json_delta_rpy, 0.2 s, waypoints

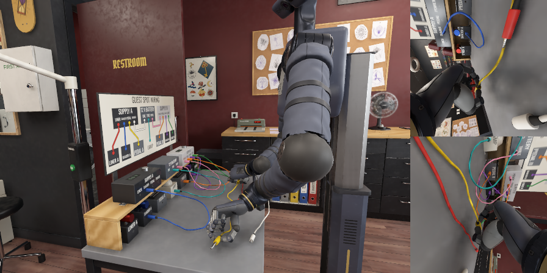R 309 -161 28, 6 -73 -68, 100 2 7, 3, tips 17 33 107, 19 57 109, 7 45 63, -10 42 57, -22 41 51. L 311 323 23, 16 72 -68, -98 16 -7, 1, tips 16 -35 105, 21 -58 108, 7 -44 63, -10 -42 56, -22 -42 51. Base. Camera 180 901 435, 26 -95 -16, -96 -26 -3

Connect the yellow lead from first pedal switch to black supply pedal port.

{"right": {"position": {"x": 12.3, "y": 15.2, "z": 17.9}, "rotation": {"roll": 0.1, "pitch": -0.2, "yaw": 9.0}, "grip": 0.00, "thumb": {"thumb_x": 0.4, "thumb_y": 5.4, "thumb_z": -2.4}, "index": {"index_x": 0.7, "index_y": -5.9, "index_z": -3.0}, "middle": {"middle_x": 0.0, "middle_y": 0.9, "middle_z": -0.1}, "ring": {"ring_x": -0.1, "ring_y": 0.7, "ring_z": -0.7}, "little": {"little_x": 0.3, "little_y": 0.2, "little_z": -0.3}}, "left": {"position": {"x": 13.1, "y": -23.2, "z": 11.6}, "rotation": {"roll": 0.3, "pitch": 0.4, "yaw": -8.9}, "grip": 0.00, "thumb": {"thumb_x": 2.2, "thumb_y": -3.9, "thumb_z": -1.6}, "index": {"index_x": -2.2, "index_y": 5.7, "index_z": -3.2}, "middle": {"middle_x": 0.0, "middle_y": -0.1, "middle_z": 0.0}, "ring": {"ring_x": -1.0, "ring_y": -1.5, "ring_z": -0.4}, "little": {"little_x": 0.3, "little_y": 0.0, "little_z": -0.2}}, "base": {"forward": 0.1, "left": 0.0, "turn_left": 0.0}}
